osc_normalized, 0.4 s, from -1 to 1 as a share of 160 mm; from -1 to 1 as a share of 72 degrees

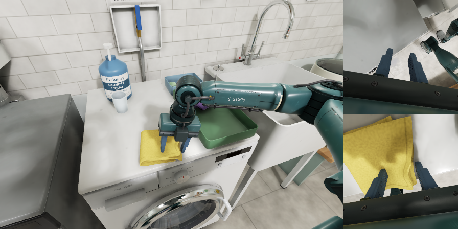R 422 -148 869, 3 17 -98, -22 -96 -18, 56. L 395 324 993, 11 -13 -99, -75 -66 0, 32. Base. Head -20 39. Camera 109 -29 1277, 73 -27 -63, -34 -94 0

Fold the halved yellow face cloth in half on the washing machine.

[0.008, 0.023, 0.014, 0.017, -0.004, 0.000, 0.21, 0.000, 0.000, 0.000, 0.000, 0.000, 0.000, 0.41, 0.000, 0.000, 0.000, 0.000, 0.000]
